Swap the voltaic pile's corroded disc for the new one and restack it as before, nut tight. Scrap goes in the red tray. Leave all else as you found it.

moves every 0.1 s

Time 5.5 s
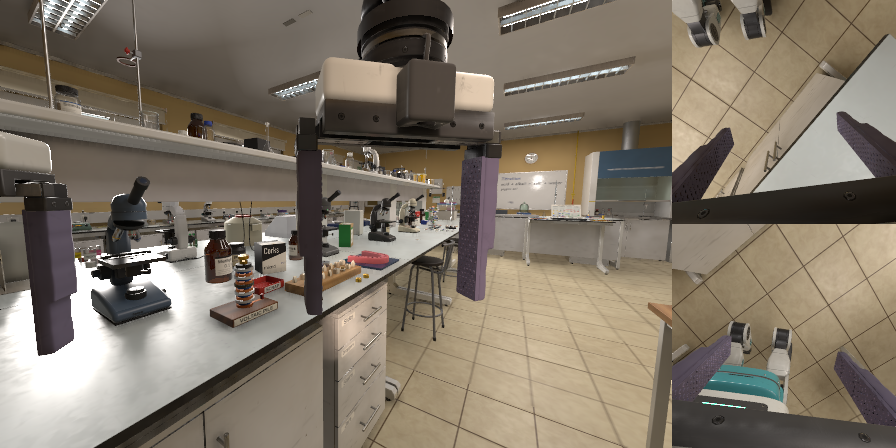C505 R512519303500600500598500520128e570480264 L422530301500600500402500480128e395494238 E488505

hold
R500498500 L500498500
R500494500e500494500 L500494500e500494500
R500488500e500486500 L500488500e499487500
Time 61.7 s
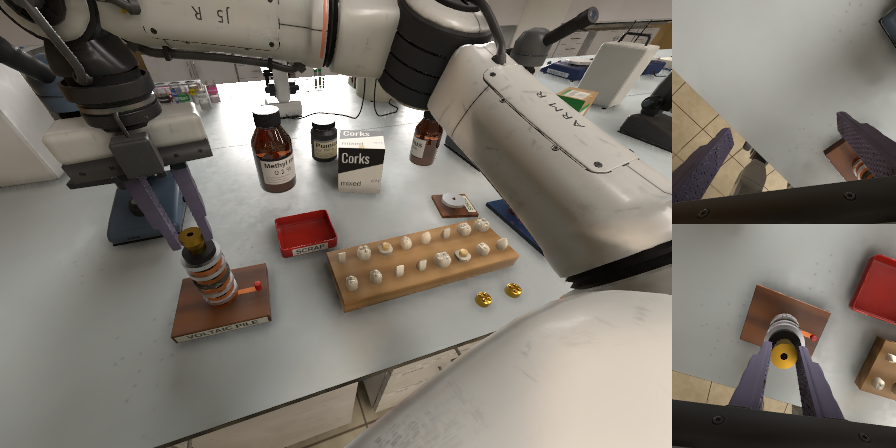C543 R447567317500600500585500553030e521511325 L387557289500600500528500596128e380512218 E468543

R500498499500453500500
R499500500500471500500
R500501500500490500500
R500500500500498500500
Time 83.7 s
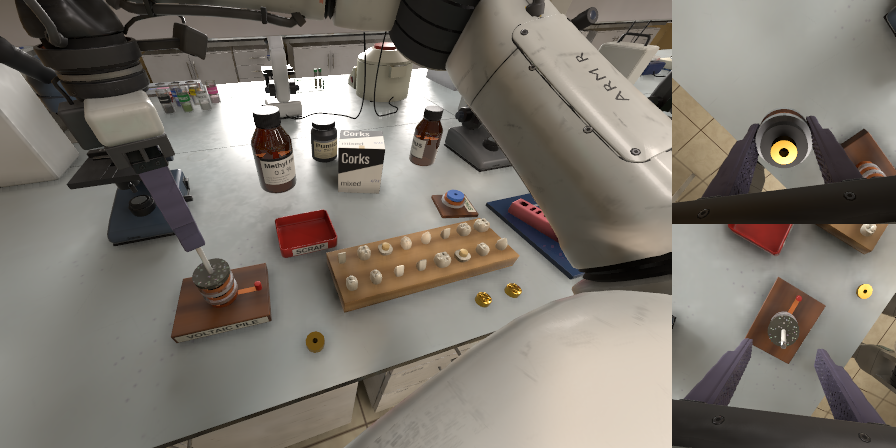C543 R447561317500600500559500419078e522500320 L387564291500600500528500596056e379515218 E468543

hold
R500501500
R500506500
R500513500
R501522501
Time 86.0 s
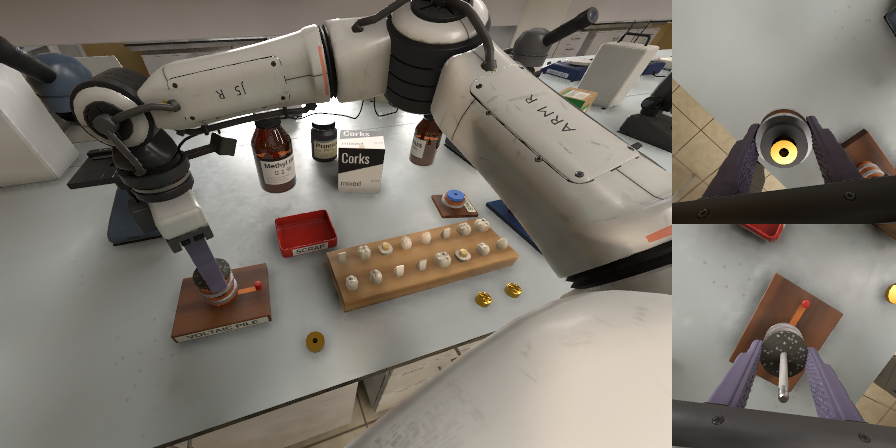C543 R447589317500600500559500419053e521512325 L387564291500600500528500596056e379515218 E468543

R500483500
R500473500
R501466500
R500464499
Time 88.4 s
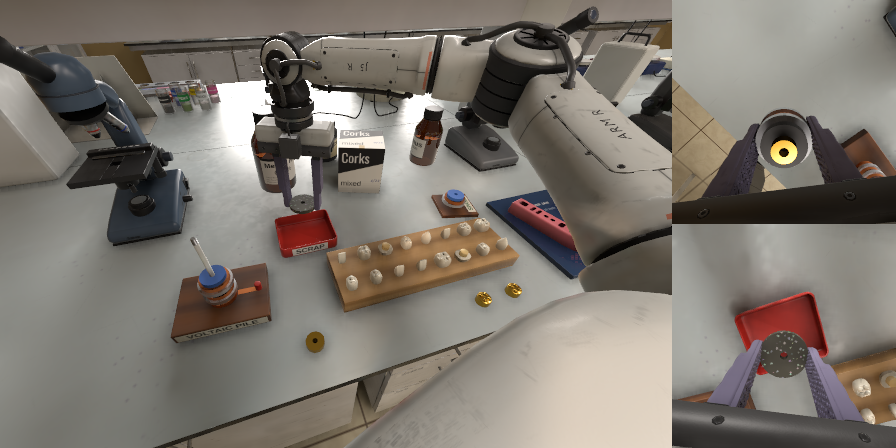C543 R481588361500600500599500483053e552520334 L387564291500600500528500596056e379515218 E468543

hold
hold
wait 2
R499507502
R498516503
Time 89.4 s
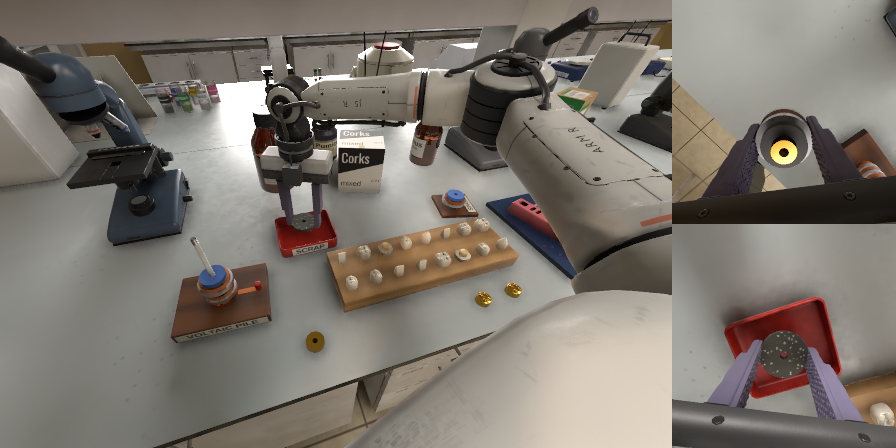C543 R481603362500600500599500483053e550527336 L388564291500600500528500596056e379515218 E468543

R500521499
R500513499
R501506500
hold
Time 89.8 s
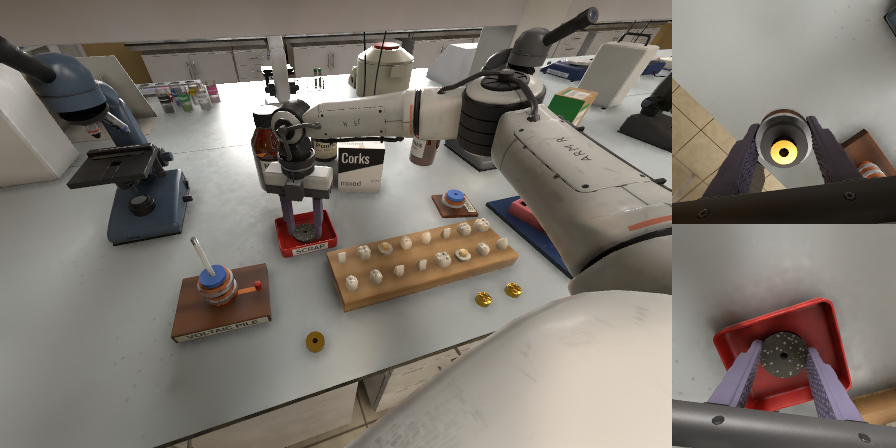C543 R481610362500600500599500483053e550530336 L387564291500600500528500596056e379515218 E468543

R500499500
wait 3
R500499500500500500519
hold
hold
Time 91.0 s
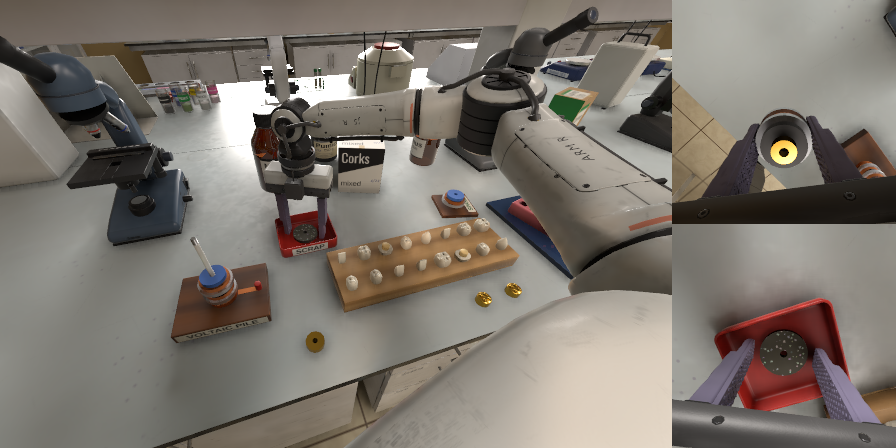C543 R481608362500600500599500483072e550530336 L387564291500600500528500596056e379515218 E468543

R500478500e500488499
R500470499e501483498
R501464500
R502463500
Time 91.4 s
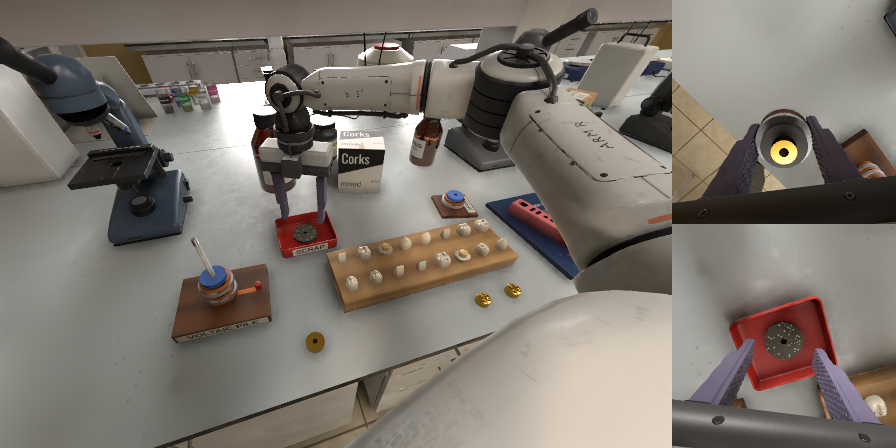C543 R481595362500600500599500483072e551524335 L387564291500600500528500596056e379516218 E468543

R513468503500503500500
R530478508500507500500
R543488512500510500500
R549496514500511500500
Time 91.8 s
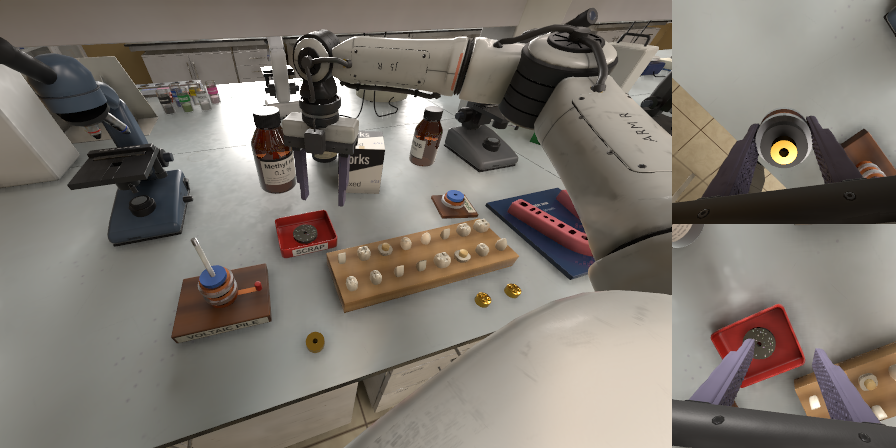C543 R495586366499600501596501472072e561520334 L387564291500600500528500596056e379516218 E468543

R550500514500511499500
R550500514499511499500
R550500514500512500500e533501491
R550500514500512500500
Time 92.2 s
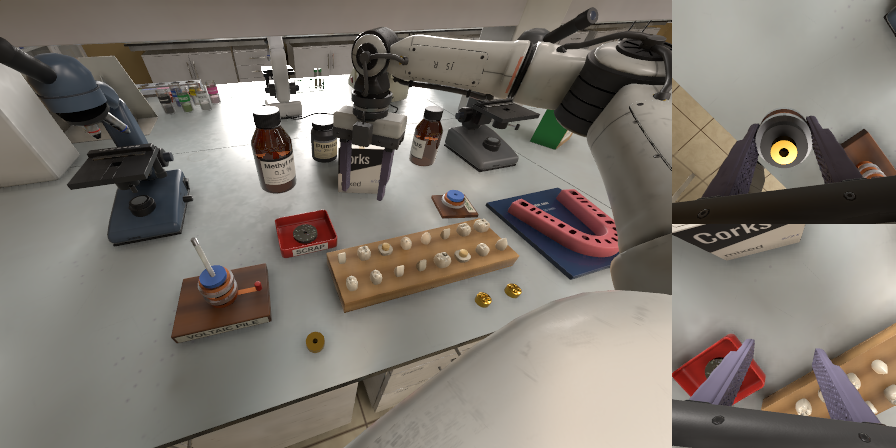C543 R517587373500600500590501455072e578521331 L387564291500600500528500596056e379515218 E468543

R550500513500511500500
R550500514500511499500
R550500514500511499500
R550500514500512500500
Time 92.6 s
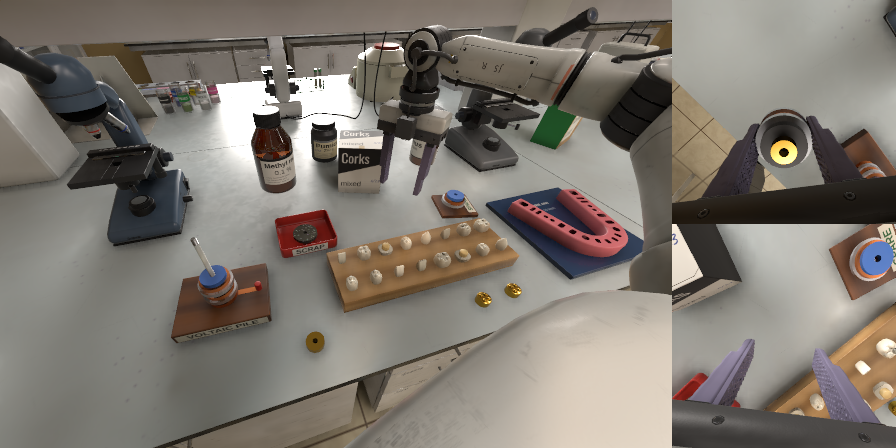C543 R539586379499600500581500441072e590524325 L387564291500600500528500596056e379515218 E468543

R550500514500512500500
R550500514500511499500
R549500515500511499500
R549500514500512499500
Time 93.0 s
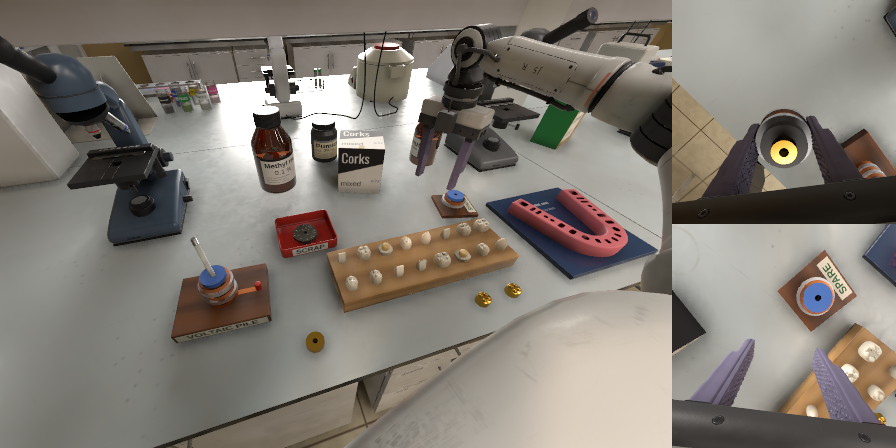C543 R561586385500600500569500427072e598527321 L387564291500600500528500596056e379515218 E468543

R547503513500511500500e510501492
R542508512501509500500
R531512509501507499500
R516515504
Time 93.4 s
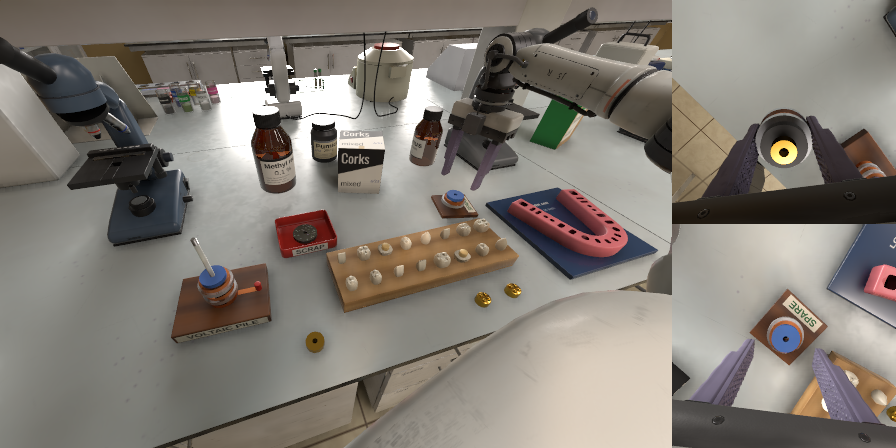C543 R577591389500600500559500419072e601528318 L387564291500600500528500596056e379515218 E468543

R505512502
R501506500
R500501500500500500500
hold
hold
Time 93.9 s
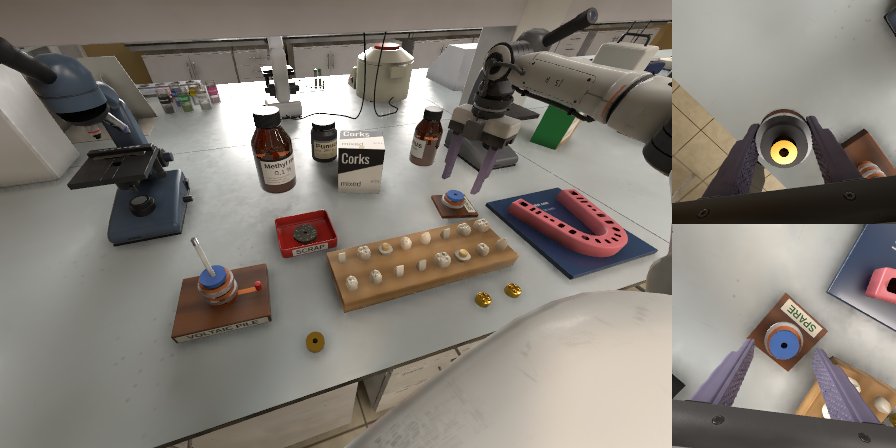C543 R578593390500600500559500419072e602529318 L387564291500600500528500596056e379515218 E468543

R499508499
R499516499
R500524499
R500529500
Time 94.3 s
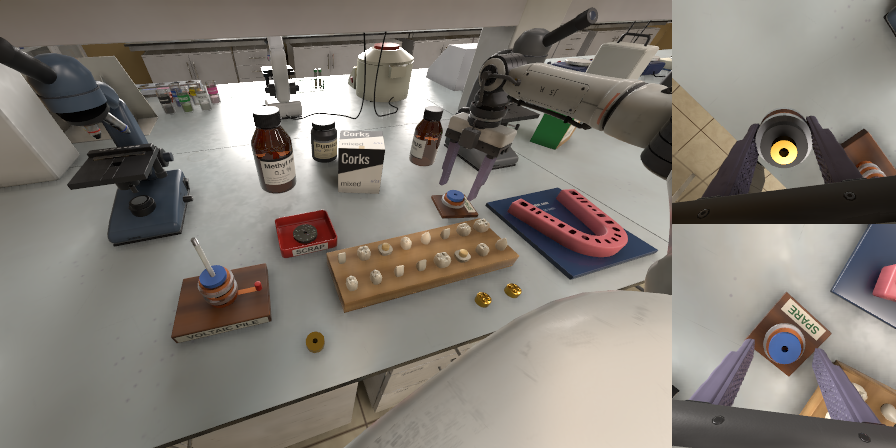C543 R577599389500600500559500419072e602531318 L388564291500600500528500596056e379515218 E468543

R500525500
R500516500
R501508500
hold
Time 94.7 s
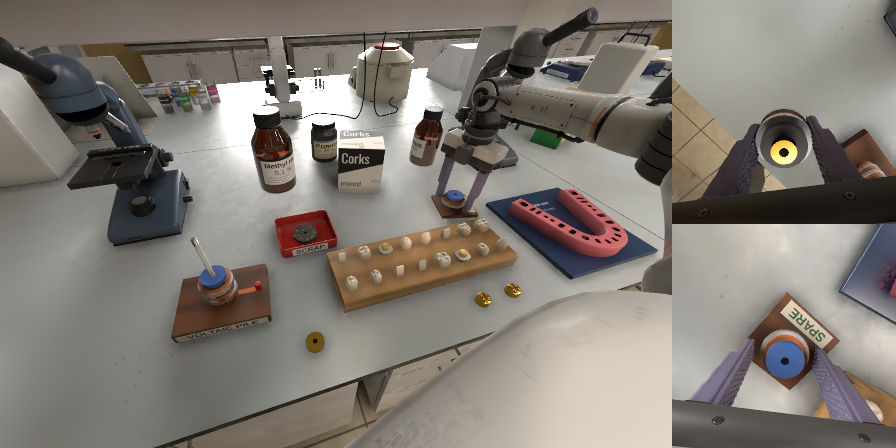C543 R577607389500600500559500419072e602533319 L387564291500600500528500596056e379515218 E468543

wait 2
R500499500500500500460
R500499500500500500460
R500500500500500500460
hold
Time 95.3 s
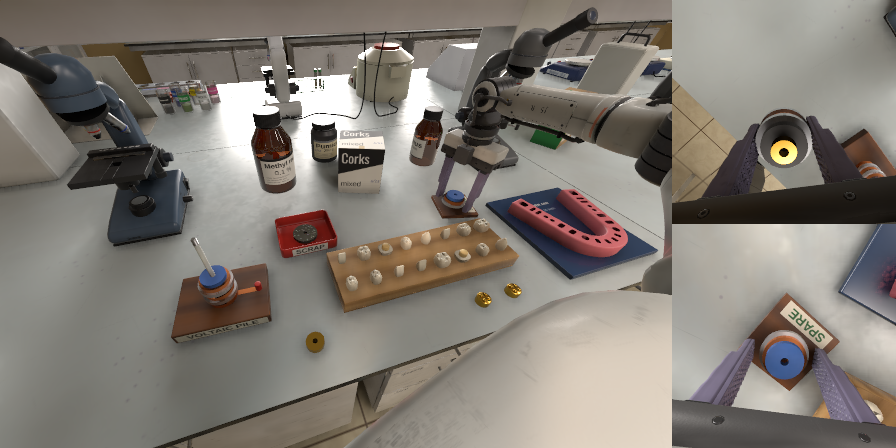C543 R577607389500600500559500419069e602533319 L387564291500600500528500596056e379515218 E468543

R500500500500500500460
R500500500500500500490
R500499500500500500490
R500492500500500500490
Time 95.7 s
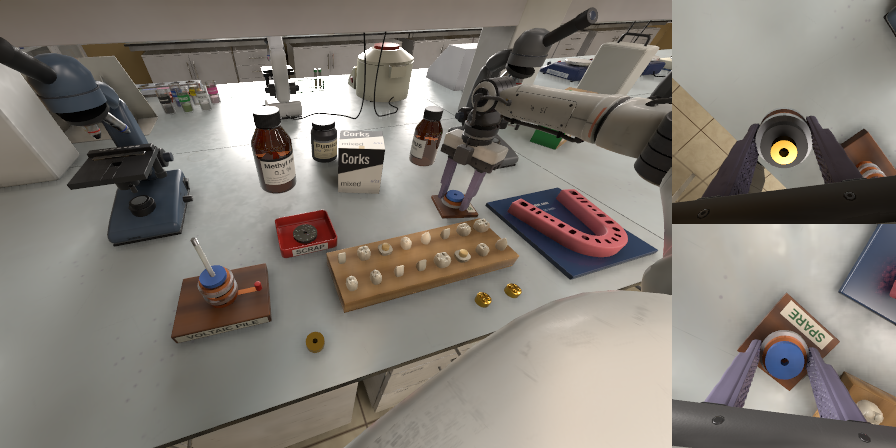C543 R577607389500600500559500419056e601533319 L387564291500600500528500596056e379515218 E468543

R500484500
R500476499
R500469499
R499465499
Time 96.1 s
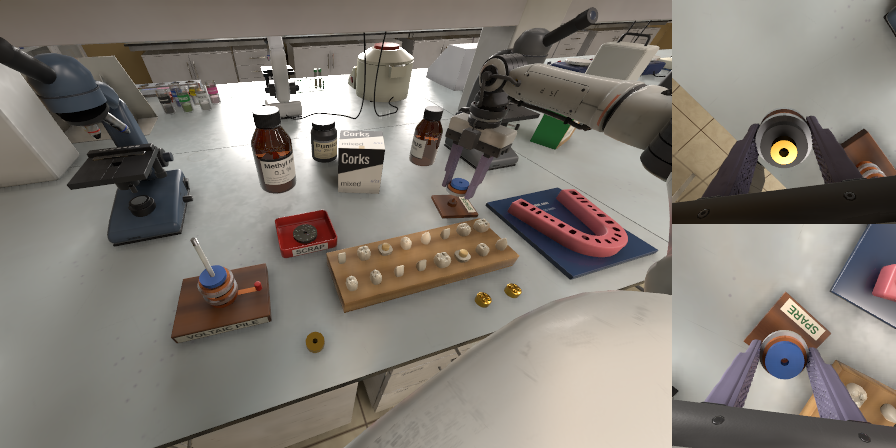C543 R577596389500600500559500419056e602531318 L387564291500600500528500596056e379515218 E468543

R496463498
R488460493e498488500
R478459488e497485500
R468467482500500500500
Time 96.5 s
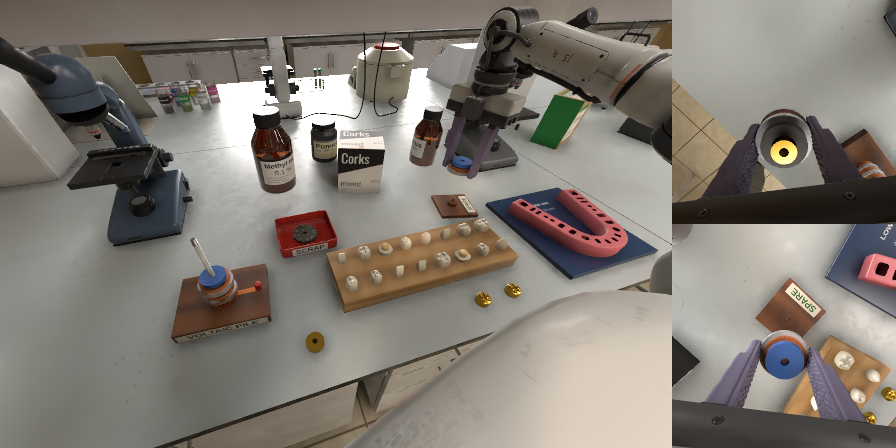C543 R570579386500600500559500419056e601526318 L387564291500600500528500596056e379515218 E468543

R460477477
R456486475
R455491475
R454493474
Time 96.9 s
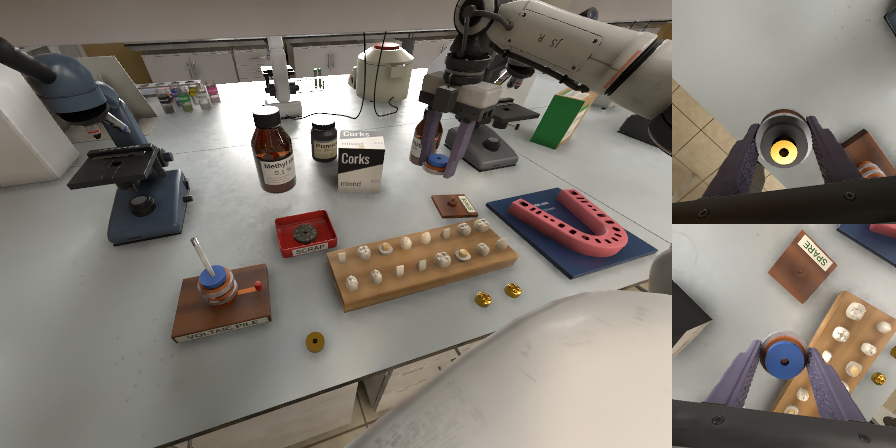C543 R551573375501600501559500419056e599524319 L387564291500600500528500596056e379515218 E468543

R454492474
R454492474e485490508
R454493474e483488508
R454493474e480488509
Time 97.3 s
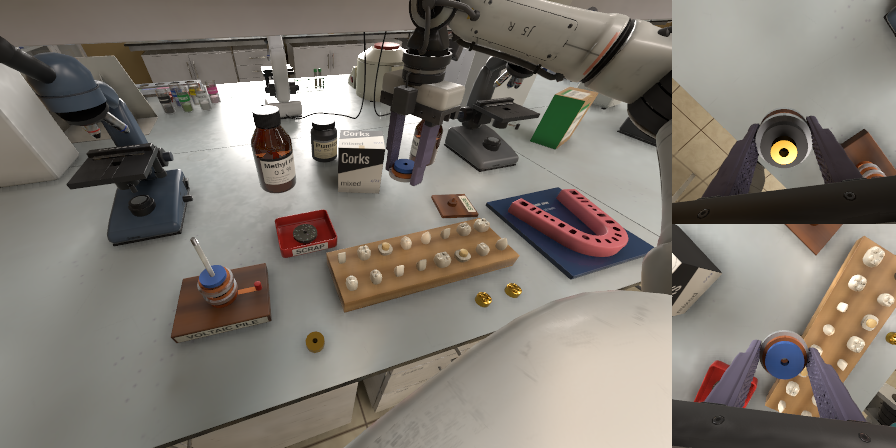C543 R530570363501600500559500419056e593519323 L387564291500600500528500596056e379515218 E468543

R454492474e477488510
R454492474e474488510
R455492474e472487509
R455493474e470487508
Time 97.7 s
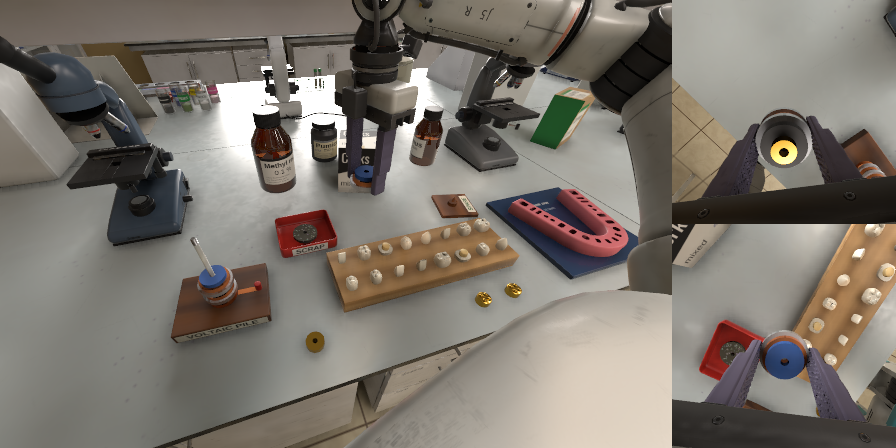C543 R510567352501600500559500419056e581514327 L387564291500600500528500596056e379515218 E468543

R454492475e467487507
R455492475e464488506
R454492475e462487504
R454492474
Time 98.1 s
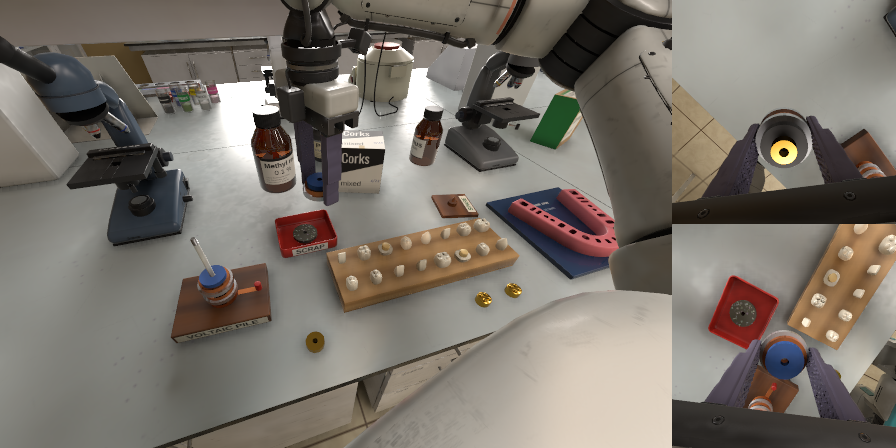C543 R489564341501600500559500419056e565508330 L387564291500600500528500596056e379515218 E468543

R455492474
R455492474
R455492474
R455492474
